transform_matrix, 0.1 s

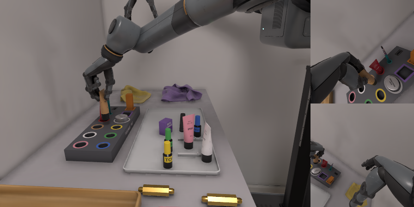R 603 -69 1175, 0 0 -100, 100 0 0, 96, tips 17 -13 122, 29 106 123, 6 107 125, -18 107 121. L 699 195 923, -1 0 -100, -99 15 1, 9, tips 17 -33 123, 25 -60 124, 6 -58 125, -14 -43 57. Camera 428 842 1108, 14 -94 -31, -99 -13 -4
right matrix: 0.000 1.000 0.000 0.603 1.000 0.000 -0.001 -0.069 -0.001 0.000 -1.000 1.175; gripper: 0.096; thumb: 0.017 -0.013 0.122; index: 0.029 0.106 0.123; middle: 0.006 0.107 0.125; ring: -0.018 0.107 0.121
left matrix: -0.149 -0.989 -0.014 0.699 -0.989 0.149 0.000 0.195 0.003 0.014 -1.000 0.923; gripper: 0.009; thumb: 0.017 -0.033 0.123; index: 0.025 -0.060 0.124; middle: 0.006 -0.058 0.125; ring: -0.014 -0.043 0.057

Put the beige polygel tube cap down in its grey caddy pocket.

right matrix: 0.000 1.000 0.000 0.603 1.000 0.000 0.000 -0.069 0.000 0.000 -1.000 1.176
left matrix: -0.017 -1.000 -0.005 0.715 -1.000 0.017 0.002 0.197 -0.002 0.005 -1.000 0.917; gripper: 0.000; thumb: 0.018 -0.043 0.121; index: 0.025 -0.056 0.123; middle: 0.006 -0.052 0.122; ring: -0.013 -0.043 0.056
